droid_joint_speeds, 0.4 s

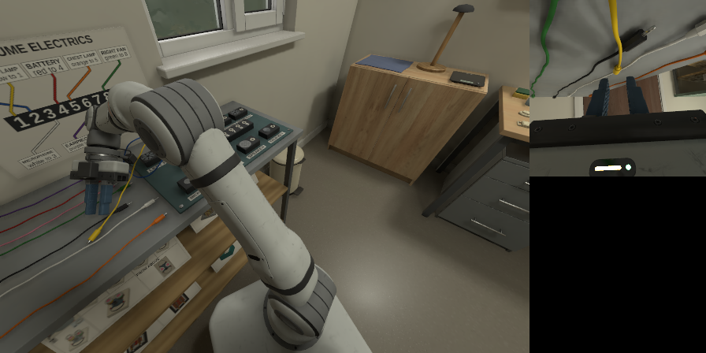R joints -30 31 82 41 97 51, 420 377 847, -69 35 -64, -46 -89 1, 23. Torso joints 212. Base. Camera -3 116 1245, 63 -29 -71, -42 -91 0

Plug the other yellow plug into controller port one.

[-0.07, -0.21, 0.47, 0.23, -0.50, 0.12, 0.79, 0.000, 0.000, 0.000, 0.000]
